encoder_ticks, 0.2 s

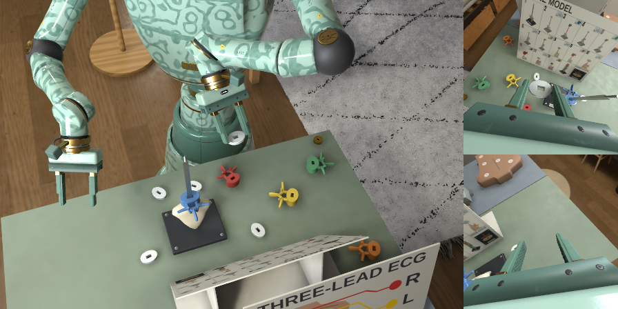R joints 43 28 -45 96 48 -85 -119, 595 -170 216, 64 9 -77, 15 -99 0, 61. L joints 96 26 -109 131 111 -140 19, 393 166 294, 49 42 -76, 64 -77 -1, 45. Torso joints 395. Base. Camera 1144 300 1218, -59 -11 -80, -19 98 0
2537,2368,1534,3137,2589,1086,690,61,3142,2341,802,3538,3308,456,2264,45,395,0,0,2048

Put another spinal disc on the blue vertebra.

2536,2368,1533,3135,2588,1089,688,61,3133,2319,884,3456,3283,448,2120,35,396,0,0,2048
